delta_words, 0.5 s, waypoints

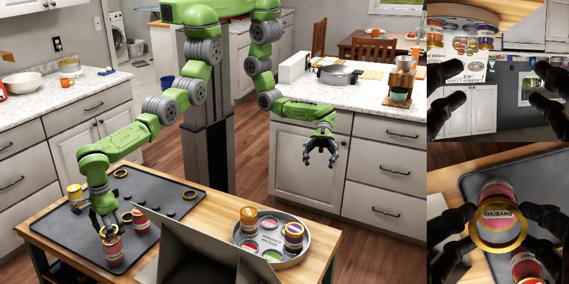R -357 755 891, 0 100 1, -71 0 70, 39, tips 19 -27 146, 18 28 146, -18 29 146, -18 -28 146. L 359 724 1204, -30 35 -89, 95 0 -32, 68, tips 19 42 147, 18 -42 147, -18 -41 147, -18 42 147. Base. Camera 883, -2 46 89, 100 5 0

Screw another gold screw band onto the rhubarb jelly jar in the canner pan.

R down 15 near 1 tipaway 0 close 15t499529488i500459479m500458480r500541480 L left 1 near 1t500500500i500500500m500500500r500501500 B500500500
